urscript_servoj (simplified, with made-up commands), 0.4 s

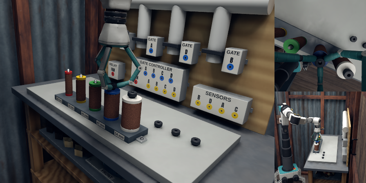R joints 33 93 -52 137 77 -75 168, 351 -413 972, 0 0 -100, -52 -85 0, 20, tips 0 -16 167, 14 8 167, -15 8 167. Torso joints 465. Base. Camera -221 -640 1196, 91 24 -32, 28 -96 7
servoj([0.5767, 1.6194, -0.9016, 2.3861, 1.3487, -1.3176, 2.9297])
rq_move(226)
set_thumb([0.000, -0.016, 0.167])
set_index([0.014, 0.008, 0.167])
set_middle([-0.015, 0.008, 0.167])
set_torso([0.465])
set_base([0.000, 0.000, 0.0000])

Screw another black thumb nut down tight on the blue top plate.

servoj([0.5720, 1.6201, -0.8946, 2.3858, 1.3545, -1.3184, 2.6098])
rq_move(222)
set_thumb([0.000, -0.018, 0.167])
set_index([0.015, 0.008, 0.167])
set_middle([-0.015, 0.009, 0.167])
